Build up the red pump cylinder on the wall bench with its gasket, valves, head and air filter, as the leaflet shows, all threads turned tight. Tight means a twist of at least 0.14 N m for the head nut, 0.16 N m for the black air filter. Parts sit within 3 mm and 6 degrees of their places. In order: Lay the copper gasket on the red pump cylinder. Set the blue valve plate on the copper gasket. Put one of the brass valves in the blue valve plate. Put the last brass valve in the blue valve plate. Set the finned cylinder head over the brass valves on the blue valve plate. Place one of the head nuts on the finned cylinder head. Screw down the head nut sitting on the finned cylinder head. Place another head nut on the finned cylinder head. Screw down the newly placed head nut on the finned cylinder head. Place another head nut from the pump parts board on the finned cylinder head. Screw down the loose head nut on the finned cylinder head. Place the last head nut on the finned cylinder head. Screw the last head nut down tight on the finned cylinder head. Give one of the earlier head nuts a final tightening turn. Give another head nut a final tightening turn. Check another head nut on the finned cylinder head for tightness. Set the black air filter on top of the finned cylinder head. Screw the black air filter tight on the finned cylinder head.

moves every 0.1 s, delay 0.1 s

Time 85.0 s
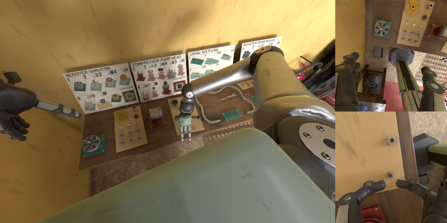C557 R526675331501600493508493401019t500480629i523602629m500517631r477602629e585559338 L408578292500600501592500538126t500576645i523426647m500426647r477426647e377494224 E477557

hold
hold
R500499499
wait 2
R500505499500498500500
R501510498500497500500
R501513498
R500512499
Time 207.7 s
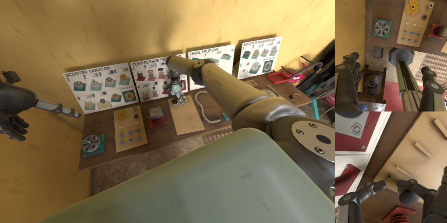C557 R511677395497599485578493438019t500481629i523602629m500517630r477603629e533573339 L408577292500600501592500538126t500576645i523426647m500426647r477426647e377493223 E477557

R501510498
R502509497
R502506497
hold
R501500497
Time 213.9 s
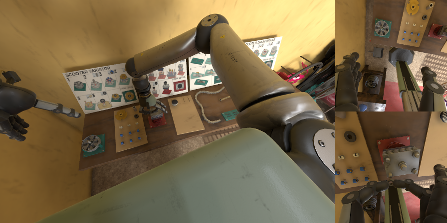C557 R475646341510599488597493523007t500486628i523590639m500511631r477590639e534539343 L408577292500600501592499538126t500576645i523426647m500426647r477426647e377493223 E477557

R501500502
hold
hold
hold
R501501500497499499500
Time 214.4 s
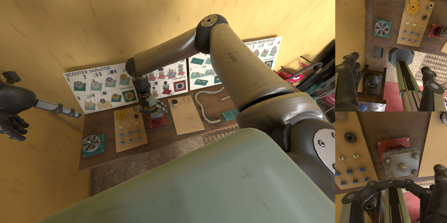C557 R475647342510599488597493523007t500486628i523590639m500511631r477590639e533539342 L408578292500600501592499538126t500576645i523426647m500426647r477426647e377493223 E477557

R501503502494499498500
R501504503495500498500
R501504501
R502503499
R502502499
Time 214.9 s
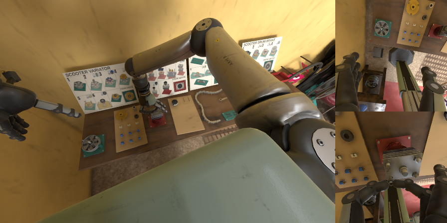C557 R475649343512597481597492524007t500486628i523590639m500511631r477590639e531542342 L408578292500600501592499538126t500576645i523426647m500426647r477426647e378493223 E477557

R502502499
R501502499
R501503500
R501504500
R501499499
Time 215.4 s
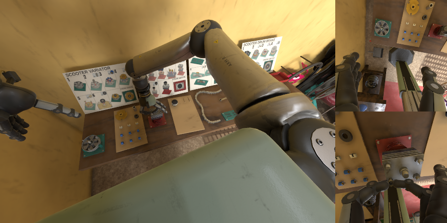C557 R475650343512598481597492524007t500487628i523590639m500511631r477590639e530543342 L408578292500600501592499538126t500576645i523426647m500426647r477426647e377493223 E477557

R501498499
hold
Rt500503499i500498501m500496498r500499501
hold
hold
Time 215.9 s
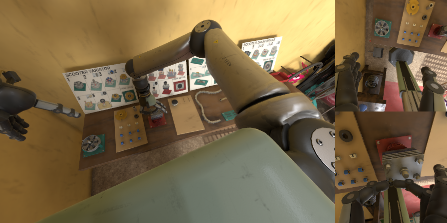C557 R475650343512598481597492524007t500487629i523589639m500511631r477590639e530542342 L408578292500600501592499538126t500576645i523426647m500426647r477426647e377493223 E477557

hold
Rt500501499m500498499
Rt500499500m500500501
Rm500501500r500501500
hold
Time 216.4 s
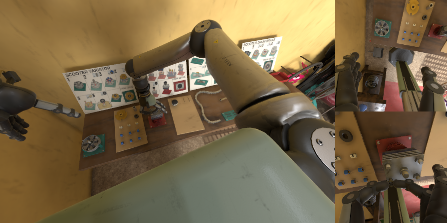C557 R475650343512598482597492524007t500486629i523588640m500511631r477589640e530542342 L408578292500600501592499538126t500576645i523426647m500426647r477426647e377493223 E477557

Rt500497500i500504498m500503499r500503498
Rt500496500i500509494m500505499r500505496
Ri500510493m500504500r500508493
Ri500509493r500508494
Ri500506495m500501500r500508494
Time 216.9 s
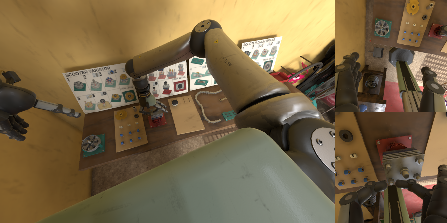C557 R475650343512598482597492524015t500483629i523597634m500516631r477596635e530542342 L408578292500600501592499538126t500576645i523426647m500426647r477426647e378493223 E477557

Ri500504497
Rr500502498
Rr500502498
Ri500501499
R502498499i500502498r500503497
R502499499503500501500
R502500498507500502500
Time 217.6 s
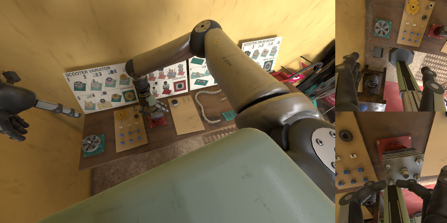C557 R475650343512598481597492524016t500482629i523601631m500516631r477600631e530542342 L408578292500600501592499538126t500576645i523426647m500426647r477426647e378493223 E477557

R502500496509500504500
R502500496511500504500
R502501497511500504500r500504497
R501501497510499504500
R502501497510500504500r500502498
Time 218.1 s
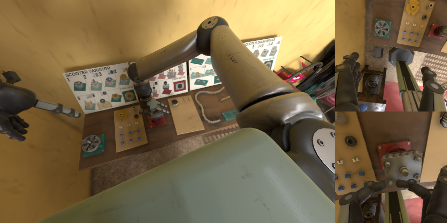C557 R475650342507600498597494523016t500482629i523601631m500516631r477601631e535541343 L408577292500600501592499538126t500576645i523426647m500426647r477426647e377493223 E477557

R502501498511500504500
R502500498508500503500
hold
R501499499501500501500
Ri500502498
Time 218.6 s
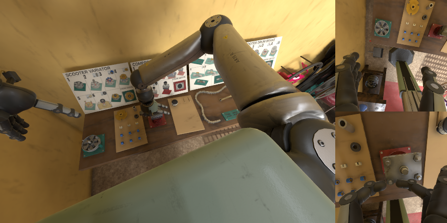C557 R475651342501599512597496523017t500482629i523601631m500516631r477603629e537540343 L408578292500600501592499538126t500576645i523426647m500426647r477426647e377493223 E477557

Rt500504500m500496500
Rt500505500m500495500
Rm500495500
Rt500504500m500495500
Rt500501500m500495500
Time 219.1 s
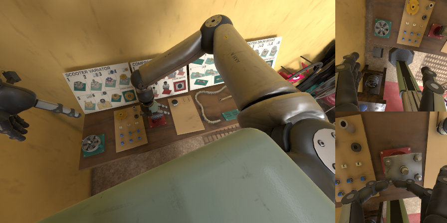C557 R475651342501599513597496523009t500486629i523600631m500512631r477603629e537540343 L408578292500600501592499538126t500576645i523426647m500426647r477426647e377493223 E477557

Rt500499500m500499500
Rt500501498i500502498m500496497r500498502
Rt500504497i500498501m500493495r500494505
Rt500505497i500495504m500491495
Ri500494505r500494505
Rt500506497i500495503m500490495r500494505
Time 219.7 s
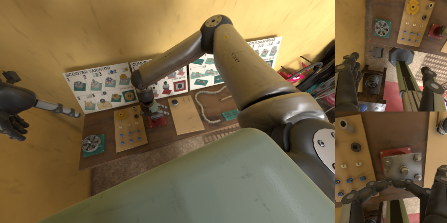C557 R475651342501599513597496523007t500486629i523596635m500511631r477598633e537540343 L408578292500600501592499538126t500576645i523426647m500426647r477426647e377493223 E477557

Ri500497502r500494505
Ri500498502r500493505
Ri500494503
Ri500496502
R501500499500504500500i500499500r500497502
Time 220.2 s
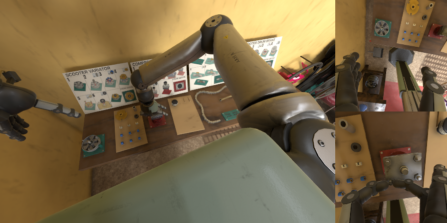C557 R475651342501599513597496523007t500486629i523590640m500511631r477590640e537540343 L408578292500600501592499538126t500576645i523426647m500426647r477426647e377493223 E477557

R501500499500511499500
R501500499500520500500
R501500499501527501500
R501500499501533503500
R501500499501539505500
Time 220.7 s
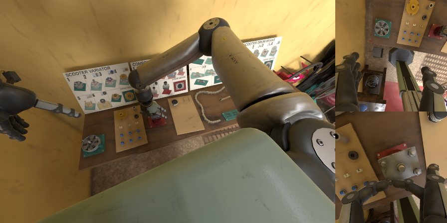C557 R476651342504599512600496495007t500486629i523583643m500511631r477587641e535542343 L408578292500600501592499538126t500576645i523426647m500426647r477426647e377493223 E477557

R501500498501543507500
R501500498502545508500e506510501
R501500498502547508500
R500500498502549508500e502500500 Le500500502
R500500499502551508500
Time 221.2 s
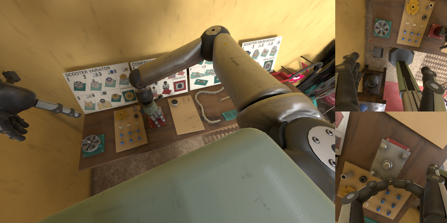C557 R475651341502599512566508425007t500486630i523583643m500510630r477587641e539547344 L408577292500600501592499538126t500576645i523426647m500426647r477426647e377493223 E477557

R500500499501552508500i500505497m500492496e499500500 Le500500503
R500500499500543506500t500503498i500503499m500496498e498496500 Le500500502
R500499499500528504500t500500499i500499500m500500501
R501499499500500500500t500499500i500498501m500501500
R501499499500468496500t500499500
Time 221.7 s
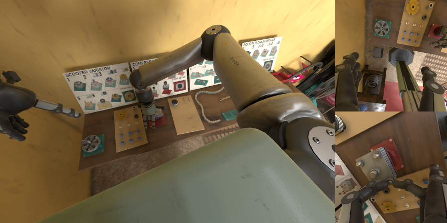C557 R475651341501599513490513401007t500485630i523585643m500510630r477587641e539546344 L408578292500600501592499538126t500576645i523426647m500426647r477426647e377493223 E477557

R502499500500450493500t500498500i500501500m500502500e493486498
R502499500500445493500t500498500i500502499m500503500r500502499
R502499500499444493500t500496500i500502499m500505500r500503498
R502499500499444492500t500498500i500506496r500506496
R501499500500445492500i500506496r500509494
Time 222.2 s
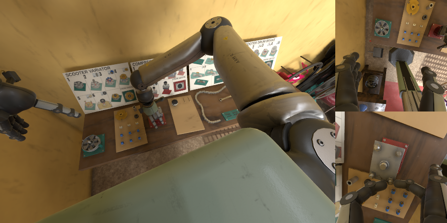C557 R475651341501599513567509427013t500483630i523585642m500513630r477589640e537540343 L408577292500600501592499538126t500576645i523426647m500426647r477426647e378493223 E477557

R501499500500445493500t500502499i500511492m500499500r500514489e491484496
R501499500499445493500t500506499i500515488m500496500r500511491
R501499500499445493500t500506500m500495500e496495498
R501500500499454494500t500502499i500508493m500498499
R502500500500470496500t500503498i500502498m500495497r500499501e499501500
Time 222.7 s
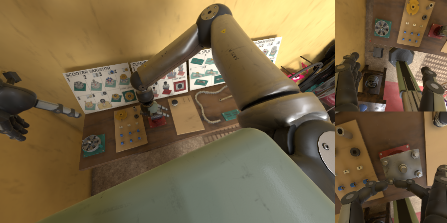C557 R475651342501599513596495529008t500486629i523599632m500512631r477602630e533534342 L408578292500600501592499538126t500576645i523426647m500426647r477426647e378493223 E477557

R502499500500498500500t500504497i500497502m500493496r500495505
R502500499500530504500t500505498i500495504r500492507
R502500498501550507500i500495503m500492496
R501500498501556508500i500497502r500494505
R501500498500556508500t500506497i500498501r500494504
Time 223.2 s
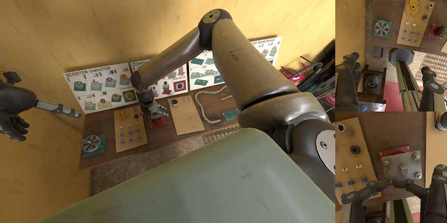C557 R475651342501599513600498505007t500487629i523592638m500511630r477596635e535538343 L408578292500600501592499538126t500576645i523426647m500426647r477426647e377493223 E477557

R501500498500555507500e504513502
R501500498501555507500i500502499r500497502e501509501
R500500498501555507500e502507501
R500500498501555508500
R500500498501556508500i500502499m500493497
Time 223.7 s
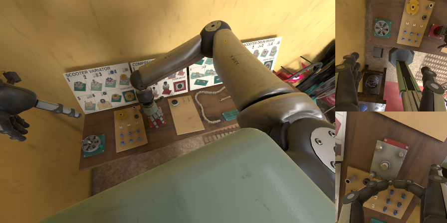C557 R475651341501599513555510417007t500486629i523587641m500511629r477586642e538543344 L408578292500600501592499538126t500576645i523426647m500426647r477426647e377493223 E477557

R500500499500546507500t500503498i500499500m500497499r500501499
R500500499500531504500t500500499i500498501m500501500r500499500
R501499499500501500500t500499500e499499500
R501499499500469496500i500498502r500502499e495489499
R501499499499451494500t500498500m500502500
